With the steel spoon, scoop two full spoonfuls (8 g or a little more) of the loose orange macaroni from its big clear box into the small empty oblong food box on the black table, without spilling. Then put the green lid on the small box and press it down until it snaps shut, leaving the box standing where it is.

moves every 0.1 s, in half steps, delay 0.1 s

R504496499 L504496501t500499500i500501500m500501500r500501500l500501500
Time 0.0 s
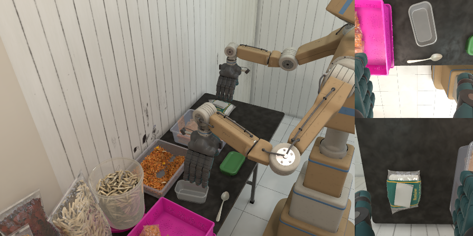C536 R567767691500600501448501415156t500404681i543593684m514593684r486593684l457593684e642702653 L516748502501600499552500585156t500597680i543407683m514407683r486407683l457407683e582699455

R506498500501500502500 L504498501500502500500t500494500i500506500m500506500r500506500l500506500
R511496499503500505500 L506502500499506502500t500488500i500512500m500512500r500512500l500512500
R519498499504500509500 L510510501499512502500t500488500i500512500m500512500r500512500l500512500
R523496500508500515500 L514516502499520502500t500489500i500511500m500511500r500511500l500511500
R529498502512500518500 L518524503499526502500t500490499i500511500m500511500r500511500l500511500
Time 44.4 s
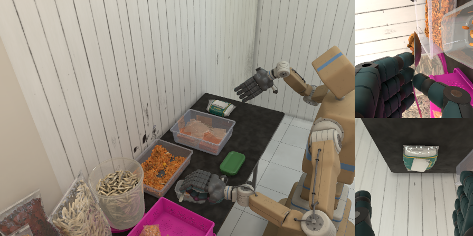C536 R593767693435564540448500415156t500404681i543593684m514593684r486593684l457593684e695781680 L495786507406511533505598480000t500511678i543490683m514490683r486490683l457490683e611757427

L504510492469494488500
L504508494471492488500
L504508498471492486500
L504506502471492486500
L502506506471490486500
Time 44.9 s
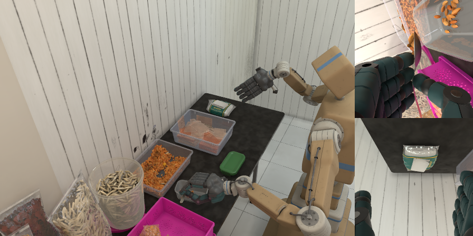C536 R593767693435564540448500415156t500404681i543593684m514593684r486593684l457593684e695781680 L495791505407531521519587455000t500511678i543490683m514490683r486490683l457490683e606752427

L502508508471488486500
L503506512471488486500
L503502512471488486500
L503498512473486486500
L503496514473484486500
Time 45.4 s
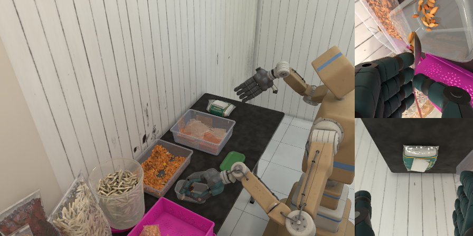C536 R593767693435564540448500415156t500404681i543593684m514593684r486593684l457593684e695781680 L495793507411546500536569437000t500511678i543490683m514490683r486490683l457490683e601769437

L501496514473484488500
L501496512473482488500
L501494512475480487500
L501492512477478487500
L501494510477478487500
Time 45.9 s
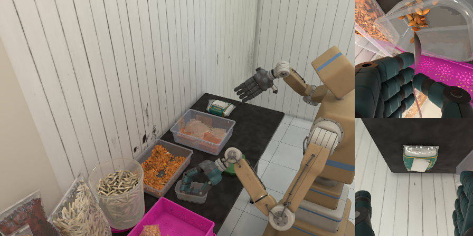C536 R593767693435564540448500415156t500404681i543593684m514593684r486593684l457593684e695781680 L495794511420555475554547430000t500511678i543490683m514490683r486490683l457490683e593791465

L501494510477478489500
L500492508477478489500
L500492506483482491500
L500494504490488495500
hold
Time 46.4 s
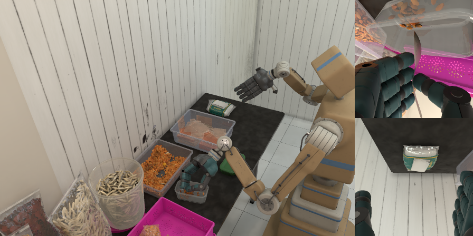C536 R594767693435564540448500415156t500404681i543593684m514593684r486593684l457593684e695781680 L495793513433557452570527434000t500511678i543490683m514490683r486490683l457490683e587798492

hold
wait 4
L502498498
hold
hold
hold
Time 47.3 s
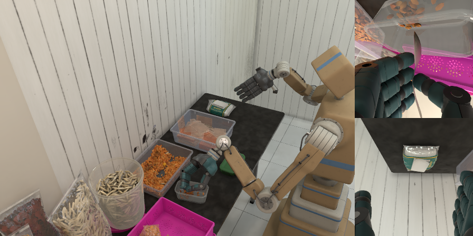C536 R594767693435564540448500415156t500404681i543593684m514593684r486593684l457593684e696781680 L495793513434556451571526435000t500511678i543490683m514490683r486490683l457490683e587799495

R502492500 L502492498
R504480500e492490494 L502480498e499484510
R504464500e491476490 L502464498e501468512
R504450498e489464491 L502450500e499456512
R504444498e486458495 L502444498500500500500e495454510
R502448500e488462493 L500448498e497454510
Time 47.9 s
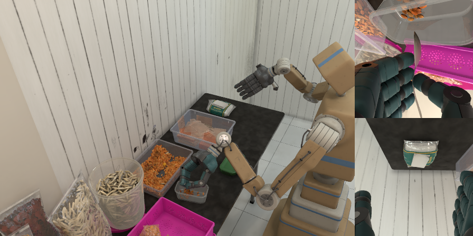C536 R594760693435564540448500415156t500404681i543593684m514593684r486593684l457593684e695775680 L495786513434556451571526435000t500511678i543490683m514490683r486490683l457490683e587793495

R502456502e489466489 L500454498e501458510
R502458500e491468488 L502456500e503460510
R502454500e491466490 L504454500e501458510
R504456500e491468488 L502458498e503458510
R504460500e493470486 L502460498e505460510
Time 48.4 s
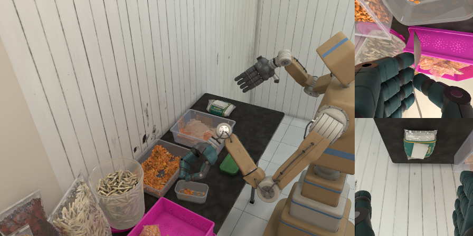C536 R594748693435564540448500415156t500404681i543593684m514593684r486593684l457593684e694764679 L495774513434556451571526435000t500511678i543490683m514490683r486490683l457490683e587781496

R502470498e495478480 L502470500e509464512
Re493492484 L502484500e507478510
hold
hold
hold
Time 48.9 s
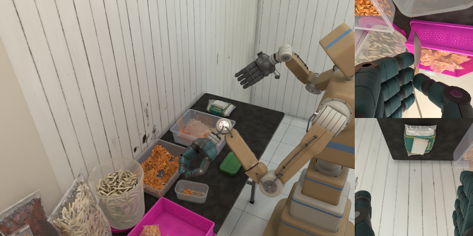C536 R594743693435564540448500415156t500404681i543593684m514593684r486593684l457593684e694758676 L495769513434556450571526435000t500511678i543490683m514490683r486490683l457490683e589774496

hold
R504494500 L512500497504500500500
L522508497510498499500
L534520494520498497500
L546530493528498496500
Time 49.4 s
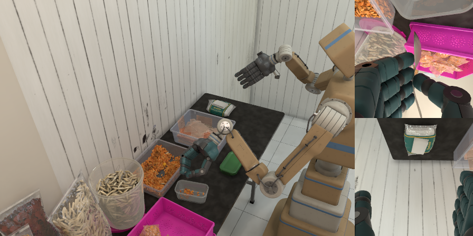C536 R594742693435564540448500415156t500404681i543593684m514593684r486593684l457593684e695758676 L497769513434558452571528436000t500511678i543490683m514490683r486490683l457490683e590774495

L554536491532498494500
L556536491534498494500
L556538491534498494500
L556538493536498494500
L556538493536498494500
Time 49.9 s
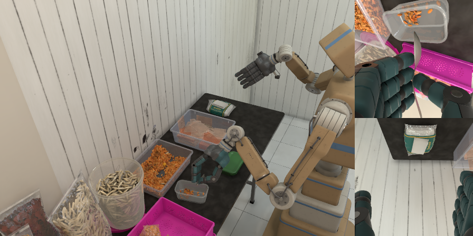C536 R594742693435564540448500415156t500404681i543593684m514593684r486593684l457593684e695758677 L510780512437571470574542447000t500511678i543490683m514490683r486490683l457490683e597774477

L556540495534498494500
L556544499534498494500
L556546503536498494500
L558548507536498492500
L556550507534498492500
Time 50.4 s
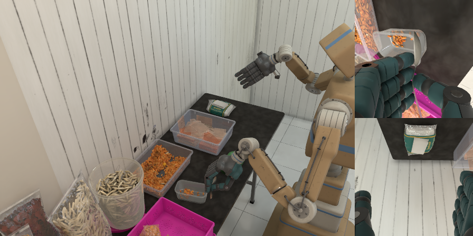C536 R594742693435564540448500415156t500404681i543593684m514593684r486593684l457593684e694758676 L525792512441580492577553464000t500511678i543490683m514490683r486490683l457490683e609767453

L553548507532498494500
L542544506528498496500
L528540502518500497500
L516536501510500497500
L506532502504500500500
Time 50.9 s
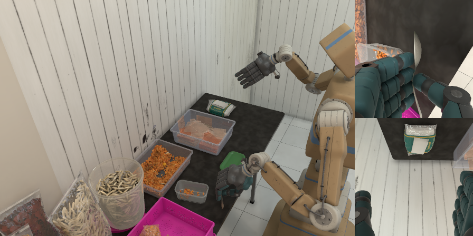C536 R594742693435564540448500415156t500404681i543593684m514593684r486593684l457593684e694758676 L537805513444582511580557480000t500511678i543490683m514490683r486490683l457490683e625762442

L502526500
L502518500
L502510500
L502504498
hold
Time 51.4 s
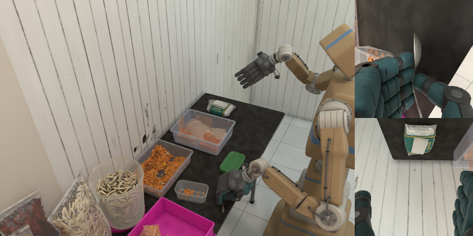C536 R594742693435564540448500415156t500404681i543593684m514593684r486593684l457593684e694758676 L537812514444582513580557481000t500511678i543490683m514490683r486490683l457490683e631767446

hold
L502496500
hold
hold
L502496502
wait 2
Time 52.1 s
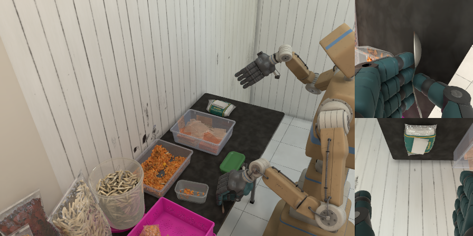C536 R594742693435564540448500415156t500404681i543593684m514593684r486593684l457593684e694758676 L537812514444582513580557481000t500511678i543490683m514490683r486490683l457490683e631767446

hold
L502504500
L502510500t500485493i500507497m500507497r500507497l500507497
Lt500495498i500502499m500502499r500502499l500502499
L502500500t500501500i500499500m500499500r500499500l500499500
Lt500501500i500499500m500499500r500499500l500499500
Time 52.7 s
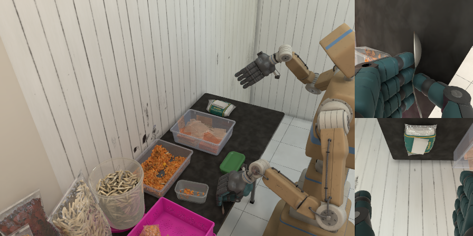C536 R594742693435564540448500415156t500404681i543593684m514593684r486593684l457593684e694758676 L538814514444582513580557481000t500511678i543490683m514490683r486490683l457490683e632769447

Lt500502500i500498500m500498500r500498500l500498500
Lt500502500i500498500m500498500r500498500l500498500
Lt500506500i500494500m500493500r500493500l500494500
Lt500513501i500491500m500490500r500489500l500491500
Li500492500r500491500l500492500
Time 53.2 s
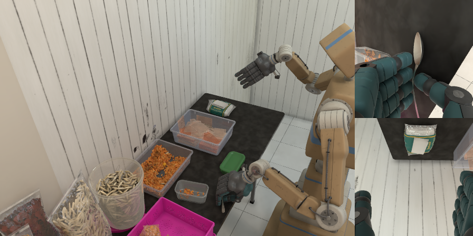C536 R594742693435564540448500415156t500404681i543593684m514593684r486593684l457593684e694758676 L538814514444582513580557481003t500515679i543486683m514486683r486486683l457486683e632769447

Lt500509501i500495500l500495500
hold
Lt500506502i500499500l500499500
L504498498t500507502
L502488498500500496500t500508502
L502478498498500492500t500508502
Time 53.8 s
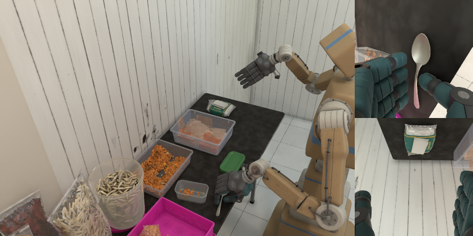C536 R594742693435564540448500415156t500404681i543593684m514593684r486593684l457593684e694758676 L537814514444582513580557481020t500523679i543477683m514477683r486477683l457477683e632769447

L500464500497500488500t500504501
L500456500497500486500t500499500
L500460500497500488500t500497500
L502468500497500490500
L502480498
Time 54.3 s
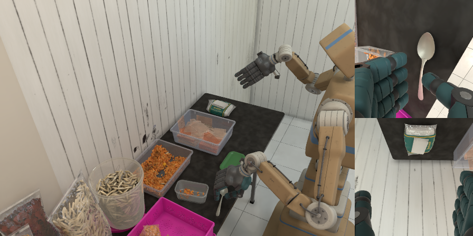C536 R593742693435564540448500415156t500404681i543593684m514593684r486593684l457593684e694758676 L537806514452587511585549480025t500528681i543477683m514477683r486477683l457477683e618760442

hold
hold
hold
hold
R502490500e494496496 L502488500e498500508
R502476500e494482496 L502474500e498488508
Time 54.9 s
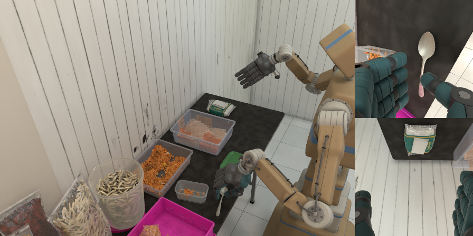C536 R594742693435564540448500415156t500404681i543593684m514593684r486593684l457593684e694758676 L537804514455588511586547479023t500526680i543477683m514477683r486477683l457477683e615758441

R504460500e494468496 L502460500e498474508
R504450500e492458498 L502450500e494464506
R504444500e490454501 L502446500e490458503
R502450502e492458498 L502450500e494462504
R502458502e494464494 L502456500e498468508
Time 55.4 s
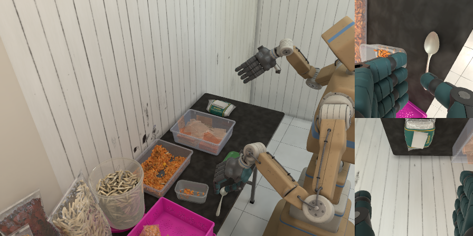C536 R594732693435564540448500415156t500404681i543593684m514593684r486593684l457593684e693749677 L537793514454588511586547479023t500526680i543477683m514477683r486477683l457477683e614748440

R502460500e496466492 L502458500e500470508
R504458500e496464494 L502458500e500470508
R504456500e494462496 L502456498e498468506
R504458500e494464494 L502458498e500468508
R502458500e494464492 L502458500e500468508
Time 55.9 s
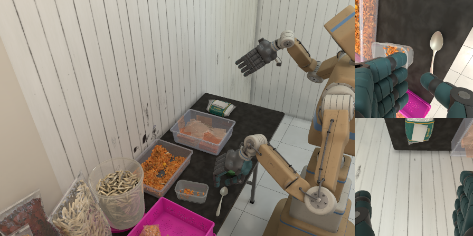C536 R594721693435564540448500415156t500404681i543593684m514593684r486593684l457593684e693738676 L537782514454588511586547479023t500526680i543477683m514477683r486477683l457477683e614738441

R502458502e494464494 L504456500e500468508
R504462500e496466492 L504460500e503472510
R504472500e499476486 L502472500e509482515
hold
hold
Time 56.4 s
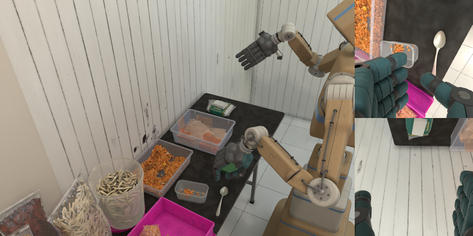C536 R594711693435564540448500415156t500404681i543593684m514593684r486593684l457593684e693728675 L537772514455588511586547479023t500526680i543477683m514477683r486477683l457477683e616729442

hold
hold
hold
L504496504t500503500i500497500m500497500r500497500l500497500
L507500510500502498500t500508500i500491500m500491500r500491500l500491500
